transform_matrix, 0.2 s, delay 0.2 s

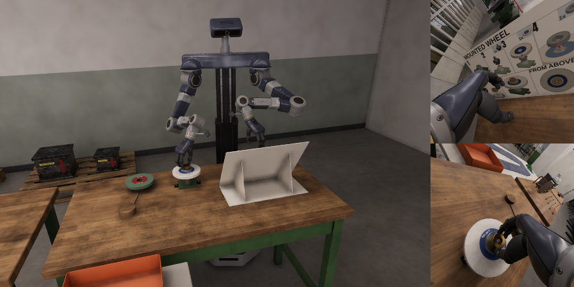R 479 -217 123, 0 -1 -100, 75 -66 0, 29, tips 12 24 124, 25 69 125, 5 67 125, -10 43 56, -22 42 51. L 403 151 202, 0 0 -100, -76 -65 0, 66, tips 15 -6 124, 24 -87 125, 6 -87 125, -9 -40 66, -21 -39 59. Base. Camera 1797 12 782, -92 -5 -38, -4 100 -3
right matrix: 0.660 0.751 -0.001 0.479 0.751 -0.660 -0.006 -0.217 -0.005 0.003 -1.000 0.123; gripper: 0.029; thumb: 0.012 0.024 0.124; index: 0.025 0.069 0.125; middle: 0.005 0.067 0.125; ring: -0.010 0.043 0.056; little: -0.022 0.042 0.051
left matrix: 0.648 -0.762 -0.001 0.403 -0.762 -0.648 0.003 0.151 -0.003 -0.001 -1.000 0.202; gripper: 0.066; thumb: 0.015 -0.006 0.124; index: 0.024 -0.087 0.125; middle: 0.006 -0.087 0.125; ring: -0.009 -0.040 0.066; little: -0.021 -0.039 0.059
base: 0.000 0.000 0.000

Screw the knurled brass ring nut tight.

right matrix: 0.662 0.750 -0.001 0.479 0.750 -0.662 -0.005 -0.217 -0.005 0.003 -1.000 0.123; gripper: 0.030; thumb: 0.013 0.022 0.124; index: 0.025 0.071 0.125; middle: 0.005 0.068 0.125; little: -0.021 0.041 0.052
left matrix: 0.648 -0.762 -0.001 0.403 -0.762 -0.648 0.002 0.151 -0.003 0.000 -1.000 0.202; index: 0.024 -0.088 0.125
